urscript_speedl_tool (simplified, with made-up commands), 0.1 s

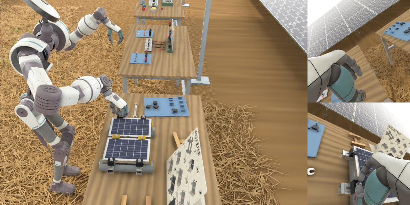R -190 1118 1474, -1 100 -1, 88 0 -47, 5, tips 24 40 133, 28 75 136, 9 56 79. L -298 942 2272, 1 100 0, -100 1 3, 40, tips 21 -28 153, 33 -89 155, 9 -88 155. Base. Camera 1232, 1 56 83, 100 -2 0

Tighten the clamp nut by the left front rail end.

right: speedl(in_tool([0.000, 0.000, 0.000, 0.01, -0.02, -1.71]), a=5)
right: rq_move(241)
right: set_thumb([0.000, 0.000, 0.000])
right: set_index([-0.010, 0.012, 0.000])
right: set_middle([0.000, -0.006, 0.035])
left: speedl(in_tool([0.000, 0.000, 0.000, 0.00, 0.00, 0.00]), a=5)
left: rq_move(170)
left: set_thumb([0.000, 0.000, 0.000])
left: set_index([0.000, 0.000, 0.000])
left: set_middle([0.000, 0.000, 0.000])
set_base([0.000, 0.000, 0.00])
